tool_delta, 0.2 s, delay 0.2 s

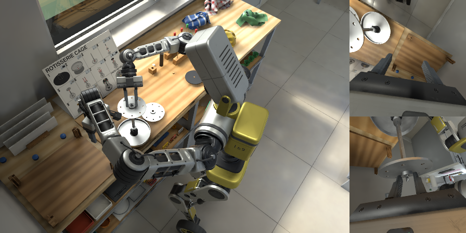R -123 1008 779, 12 64 -76, 99 0 15, 29. L -230 972 609, 0 100 0, -42 0 -91, 80. Base. Camera 1276, 5 81 58, 100 -7 0

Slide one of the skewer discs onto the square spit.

R551500542500500500471 L500500500 B500500500
